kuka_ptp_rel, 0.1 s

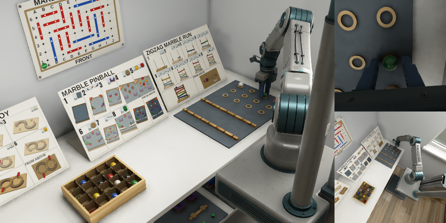R joints 57 63 14 74 -17 44 -39, 469 -466 791, 1 1 -100, 1 -100 -1, 38. Torso joints 553. Base. Camera -375 842 1741, 63 -53 -57, -67 -74 -6

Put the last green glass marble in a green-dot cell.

PTP_REL {A1 -0.06, A2 0.13, A3 -0.03, A4 -0.08, A5 -0.01, A6 -0.06, A7 0.04}
